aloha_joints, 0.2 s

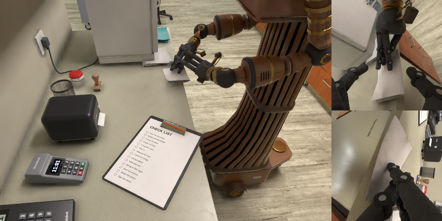R joints -30 -9 109 49 -50 -74, 382 -54 900, 58 61 -54, 41 35 84, 0, tips 0 26 140, 23 10 156, 0 40 158, -23 11 156. L joints -31 -2 112 -108 65 124, 330 26 959, 38 -87 -32, -64 0 -77, 71, tips 0 46 145, 23 -103 129, 0 -42 147, -23 -101 131. Torso joints 931. Camera 539 932 1551, -7 -73 -69, -100 10 0
[-0.549, -0.031, 1.953, -1.884, 1.139, 2.162, 0.56, 0.000, 0.046, 0.145, 0.023, -0.103, 0.129, 0.000, -0.042, 0.147, -0.023, -0.101, 0.131, -0.531, -0.149, 1.908, 0.858, -0.868, -1.285, 0.00, 0.000, 0.026, 0.140, 0.023, 0.010, 0.156, 0.000, 0.040, 0.158, -0.023, 0.011, 0.156, 0.931]

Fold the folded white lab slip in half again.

[-0.546, -0.058, 1.932, -1.900, 1.143, 2.141, 0.44, 0.000, 0.042, 0.145, 0.023, -0.102, 0.129, 0.000, -0.037, 0.147, -0.023, -0.103, 0.129, -0.528, -0.149, 1.905, 0.855, -0.872, -1.281, 0.00, 0.000, 0.035, 0.133, 0.023, 0.009, 0.155, 0.000, 0.018, 0.157, -0.023, 0.005, 0.155, 0.931]
